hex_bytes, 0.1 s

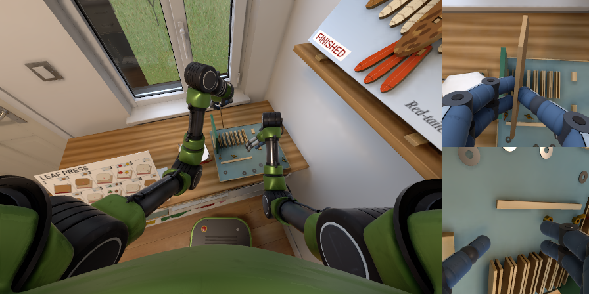R 181 716 429, -42 90 -12, -82 -43 -39, 53, tips 0 -36 146, 12 35 147, -12 35 147. L -6 464 502, -8 90 42, 99 1 16, 0, tips 0 10 145, 12 -7 146, -12 -6 146. Base. Head 1 59. Camera 1598, 0 85 52, 100 0 0

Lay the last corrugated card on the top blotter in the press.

80080080080080080093B8008008008008008008008008007BF7547F38888F1897FFF800800800800800800800800800800800800800800
